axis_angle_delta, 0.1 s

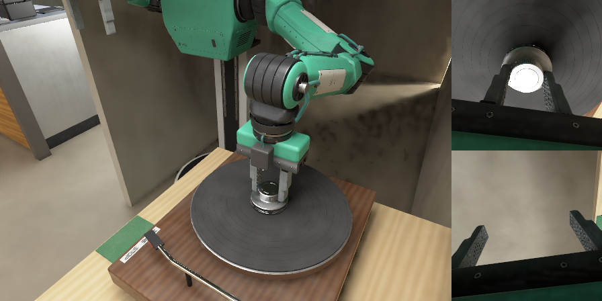R 577 42 1185, 0 0 -100, 0 100 0, 110. L 650 560 964, -1 0 -100, 0 100 0, 43. Camera 1033 737 1340, -67 -48 -57, -56 83 -4

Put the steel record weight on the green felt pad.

right position: 0.0 0.0 0.0; rotation: 0.72 -0.69 0.09 0.1
left position: 0.0 0.0 0.0; rotation: -0.34 -0.94 0.00 0.5; gripper: 3.3
